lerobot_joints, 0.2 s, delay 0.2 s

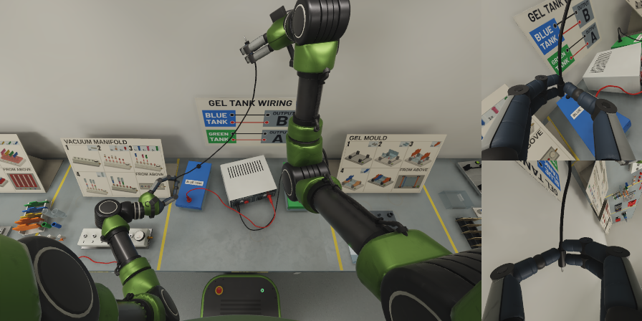R joints -11 44 117 1 -101 -116, 656 -20 1499, 38 67 -63, -85 52 4, 4, tips 0 -11 128, 12 9 130, -12 11 130. L joints 39 -9 96 62 -106 -35, 482 254 1086, 83 -55 -10, -50 -65 -57, 5, tips 0 11 144, 12 -11 146, -12 -11 146. Torso joints 836. Base. Head 0 57. Camera 104 1 1828, 54 0 -84, 0 -100 0
{"right_j1.pos": -11.4, "right_j2.pos": 43.6, "right_j3.pos": 117.1, "right_j4.pos": 0.7, "right_j5.pos": -101.3, "right_j6.pos": -115.9, "right_grip.pos": 3, "right_thumb_x.pos": 0.0, "right_thumb_y.pos": -11.0, "right_thumb_z.pos": 128.0, "right_index_x.pos": 11.5, "right_index_y.pos": 9.3, "right_index_z.pos": 130.1, "right_middle_x.pos": -11.5, "right_middle_y.pos": 10.5, "right_middle_z.pos": 130.4, "left_j1.pos": 38.9, "left_j2.pos": -8.6, "left_j3.pos": 96.2, "left_j4.pos": 61.7, "left_j5.pos": -105.5, "left_j6.pos": -35.3, "left_grip.pos": 4, "left_thumb_x.pos": 0.0, "left_thumb_y.pos": 10.6, "left_thumb_z.pos": 144.2, "left_index_x.pos": 11.5, "left_index_y.pos": -11.0, "left_index_z.pos": 146.5, "left_middle_x.pos": -11.5, "left_middle_y.pos": -11.0, "left_middle_z.pos": 146.2, "t1.pos": 836.3, "forward.pos": 0.0, "left.pos": 0.0, "turn_left.pos": 0.0, "pan.pos": 0.0, "tilt.pos": 57.3}

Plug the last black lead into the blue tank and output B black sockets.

{"right_j1.pos": -12.4, "right_j2.pos": 44.3, "right_j3.pos": 121.6, "right_j4.pos": -11.9, "right_j5.pos": -107.5, "right_j6.pos": -120.8, "right_grip.pos": 0, "right_thumb_x.pos": 0.0, "right_thumb_y.pos": -1.5, "right_thumb_z.pos": 122.1, "right_index_x.pos": 11.5, "right_index_y.pos": 2.2, "right_index_z.pos": 126.2, "right_middle_x.pos": -11.5, "right_middle_y.pos": 1.8, "right_middle_z.pos": 125.7, "left_j1.pos": 31.2, "left_j2.pos": -2.9, "left_j3.pos": 86.7, "left_j4.pos": 71.5, "left_j5.pos": -97.9, "left_j6.pos": -14.7, "left_grip.pos": 0, "left_thumb_x.pos": 0.0, "left_thumb_y.pos": -3.4, "left_thumb_z.pos": 138.2, "left_index_x.pos": 11.5, "left_index_y.pos": 4.0, "left_index_z.pos": 139.4, "left_middle_x.pos": -11.5, "left_middle_y.pos": 3.0, "left_middle_z.pos": 140.2, "t1.pos": 836.3, "forward.pos": 0.1, "left.pos": 0.1, "turn_left.pos": 0.0, "pan.pos": 0.1, "tilt.pos": 57.3}
